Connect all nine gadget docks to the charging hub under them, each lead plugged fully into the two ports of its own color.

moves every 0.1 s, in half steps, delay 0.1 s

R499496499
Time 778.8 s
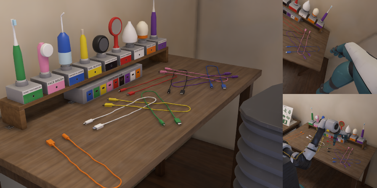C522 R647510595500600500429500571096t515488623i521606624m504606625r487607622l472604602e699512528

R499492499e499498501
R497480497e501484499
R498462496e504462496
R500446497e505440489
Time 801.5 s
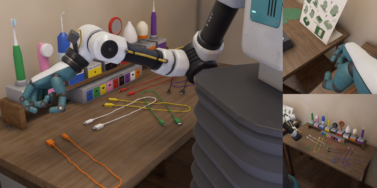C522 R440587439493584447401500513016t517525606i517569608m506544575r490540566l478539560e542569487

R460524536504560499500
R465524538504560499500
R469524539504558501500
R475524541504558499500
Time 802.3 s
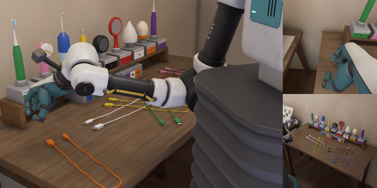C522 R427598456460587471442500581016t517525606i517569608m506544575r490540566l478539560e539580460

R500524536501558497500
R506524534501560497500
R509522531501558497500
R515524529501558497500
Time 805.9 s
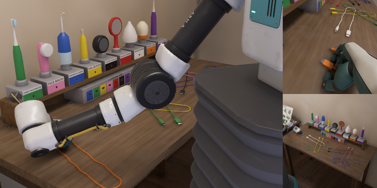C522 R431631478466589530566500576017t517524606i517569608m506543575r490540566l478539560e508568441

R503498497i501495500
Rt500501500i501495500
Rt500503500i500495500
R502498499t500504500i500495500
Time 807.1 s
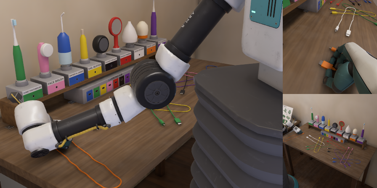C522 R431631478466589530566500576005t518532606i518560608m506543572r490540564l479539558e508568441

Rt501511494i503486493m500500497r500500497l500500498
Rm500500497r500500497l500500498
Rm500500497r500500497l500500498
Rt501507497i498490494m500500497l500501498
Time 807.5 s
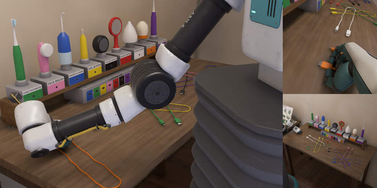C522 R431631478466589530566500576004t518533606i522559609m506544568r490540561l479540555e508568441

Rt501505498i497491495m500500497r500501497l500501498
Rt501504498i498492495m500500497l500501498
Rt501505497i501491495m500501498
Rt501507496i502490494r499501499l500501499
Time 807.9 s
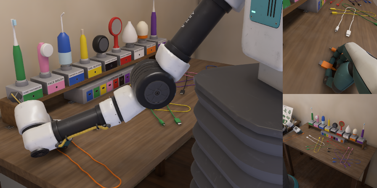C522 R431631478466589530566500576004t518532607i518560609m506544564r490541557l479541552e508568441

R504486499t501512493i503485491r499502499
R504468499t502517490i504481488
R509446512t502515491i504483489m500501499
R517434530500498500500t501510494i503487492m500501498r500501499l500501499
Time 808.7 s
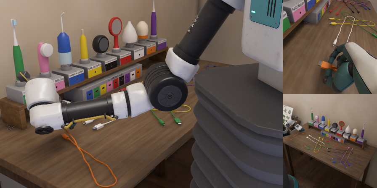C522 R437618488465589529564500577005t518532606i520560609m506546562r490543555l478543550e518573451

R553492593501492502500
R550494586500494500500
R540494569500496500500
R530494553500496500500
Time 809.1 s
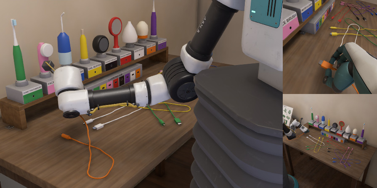C522 R448617509462589526559501581005t519532607i518560608m506546562r490543555l478542550e533574473

R517496530
R509496512
hold
hold
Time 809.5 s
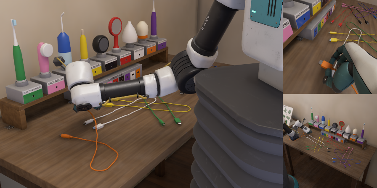C522 R451617514462589526557501582005t519532607i518560608m506546562r490543555l478542550e535573478

hold
hold
B499499500
B497496498
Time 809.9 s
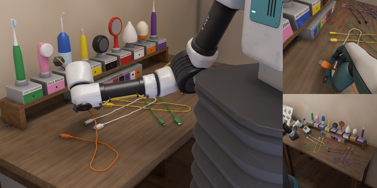C522 R451617514462589526558501582005t519532607i518560608m506546562r490543555l478542550e535573478

B494492496
B491486493
B487481491
B484477488
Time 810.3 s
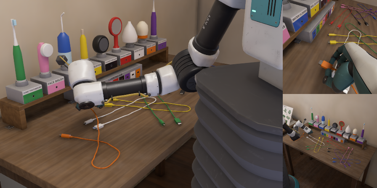C522 R455617521462589527559501581005t519532607i518560608m506546562r490543555l478542550e539573485

B482474487
B480471485
B478469484
B476466483
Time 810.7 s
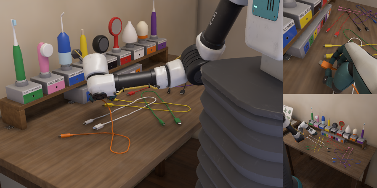C522 R465617539463589528562501578005t519532607i518560608m506546562r490543555l478542550e548573500

B476465483
B475466482
B476466482
B477468483
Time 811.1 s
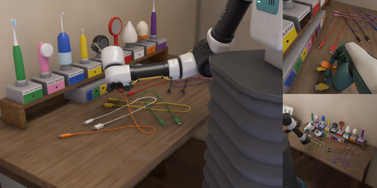C522 R479617562465589530566501575005t519532607i518560608m506546562r490543555l478542550e560573518

B479470485
B480472486
B483476488
B486479489
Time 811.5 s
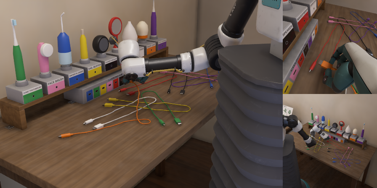C522 R492617580466589531570501572005t519532607i518560608m506546562r490543555l478542550e570573533

Rt499508495i502489494l501500501 B489483492
B492488494
B495494497
hold
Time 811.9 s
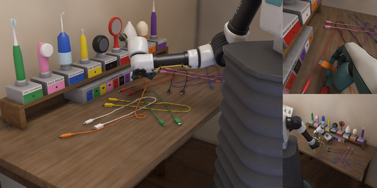C522 R499617589467589532571501570005t518532607i518560608m506546562r490543556l478542551e575573538

hold
hold
hold
hold
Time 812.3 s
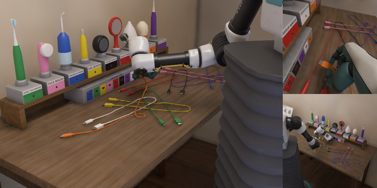C522 R499617589467589532571501570005t518532607i518560608m506546562r490543556l478542551e575573539

hold
hold
hold
hold
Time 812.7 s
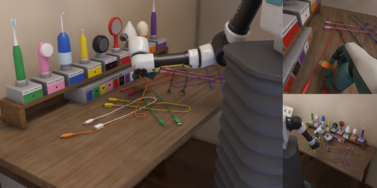C522 R499617590467589532571501570005t518532607i518560608m506546562r490543556l478542551e575573539

hold
hold
hold
R515496517500498500500
R529494538
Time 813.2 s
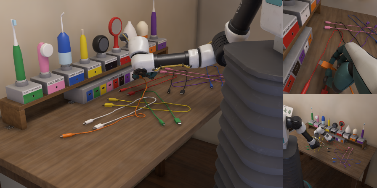C522 R499617590467589532571501570005t518532607i518560608m506546562r490543556l478542551e575573539

R546494559501496502500
R554496573501494502500
R557498578501492502500
R548504579
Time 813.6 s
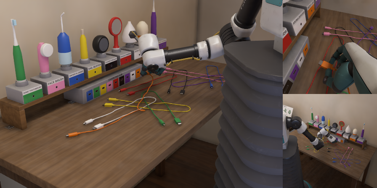C522 R510617605465588531568501573005t518532607i518560608m506546562r490543556l478542551e587564554

R524518565500496500500
R500530551
R480530533500498500500t500509495i503487493
R473520521t500512493i503485491
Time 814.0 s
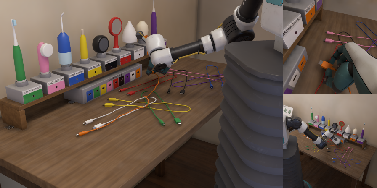C522 R512622615464588530567502574005t518532607i518560608m506546562r490543556l478542551e588561558

R480506509t500514492i503484490
R492500502t501513493
Rt501508496i500489494l500500499
Ri501488493
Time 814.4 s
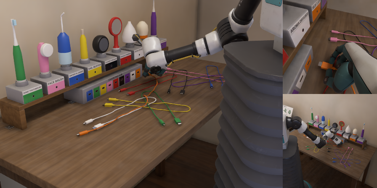C522 R508624618464588530567502575005t517532606i519560609m506546562r490543556l478542551e583563555

hold
hold
hold
hold
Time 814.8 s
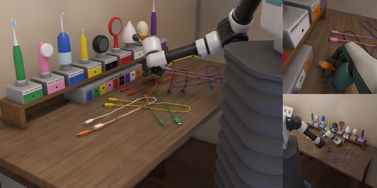C522 R509624618464588530567502575005t518532607i518560609m506546562r490543555l478542550e582563555

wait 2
R495494503501494497500
R490492506500488496500
R484490509500486493500
R484490509500486493500
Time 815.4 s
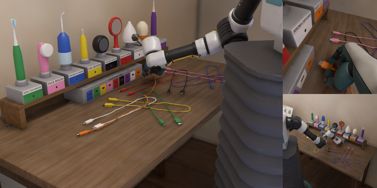C522 R508623618464589529564501577005t518532607i518559609m506546562r490543555l478542550e582563555

R484490509500486493500
R486492508501486495500
R488494507501490497500
R491496505
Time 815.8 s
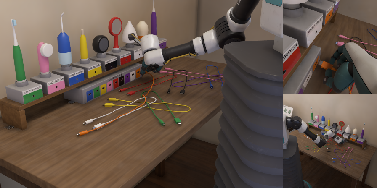C522 R504622621466590526555497584005t518532607i518559609m506546562r490543555l478542550e580562556

R493496504
R494496501
hold
Rt501511494i503487492l500500501
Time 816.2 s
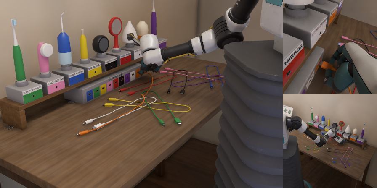C522 R503622622466590525554497584005t517532607i518560609m506546562r490543555l478542550e578562555

Rt501513493i503485491
Rt502515492i503483489
Rt503517490i502481487
Rt504519489i503480486
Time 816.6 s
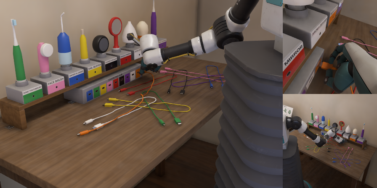C522 R503622622466590525554497584005t516532606i520560609m506546562r490543555l478542551e578562555

Ri504479485
Rt505520488
Rt504520488
R502496496
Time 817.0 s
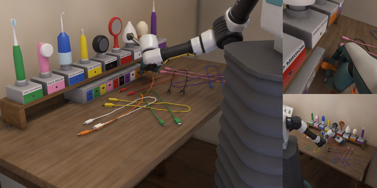C522 R503622622465590525554497584005t516532607i518560609m506546562r490543555l478542551e578562555

R508496493
R514498487t502518489i504481486
R517498485t501514492i504485490l501500499
R514496487t500509495i502489493m500500499r500501499
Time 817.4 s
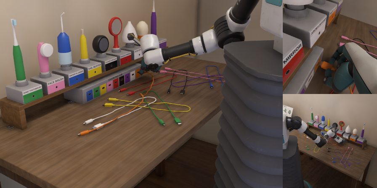C522 R505622620465590525554497584005t518532607i518559609m506546562r490543555l478542551e581562556

hold
Rm500499500
Rr500500501l500500501
hold
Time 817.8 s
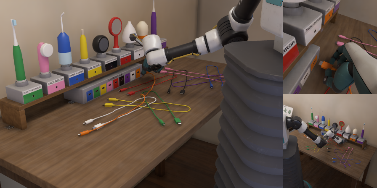C522 R506622619465590525554497584005t518532607i518559609m506545561r490544555l478542550e583562556

hold
hold
hold
R498498501504498502500
R494500501507496508500
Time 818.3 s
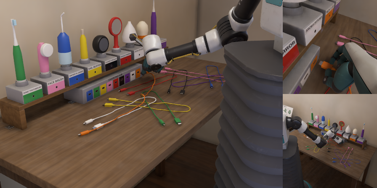C522 R506622620465590525554497584005t518532607i518559608m506545562r490544556l478542551e582562556

R490504503509494511500
R490504503509494511500
R492502502506496506500
R492498502
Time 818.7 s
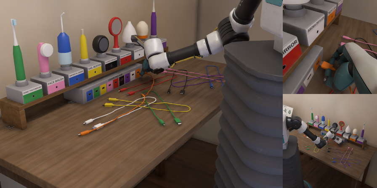C522 R504623621458586529551496586005t518532607i518559608m506545562r490544556l478542551e583563555

R490494503
R492496502
hold
Rt501511494i503487492
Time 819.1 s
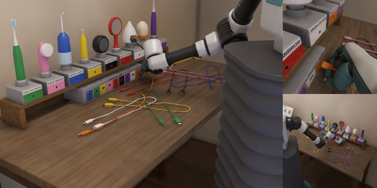C522 R503623622458586529551496586005t518532607i518560608m506545562r490544556l478542551e582563555

Rt501513493i503485491
Rt501515491i503483489
Rt501517490i502481487
Rt502518489i502480486
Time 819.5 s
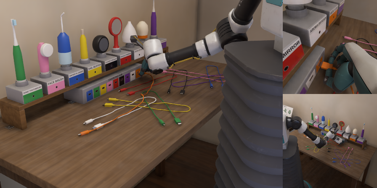C522 R503623622458586529551496586004t517533606i520560609m506545562r490544556l478542551e582563555

Rt503519489i503479485
hold
hold
hold
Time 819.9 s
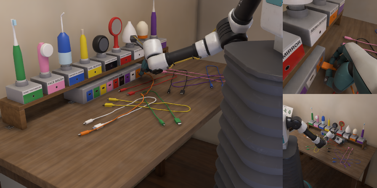C522 R502623622458586529551496586005t517532607i518560609m506545562r490544556l478542551e582564554

hold
hold
hold
hold
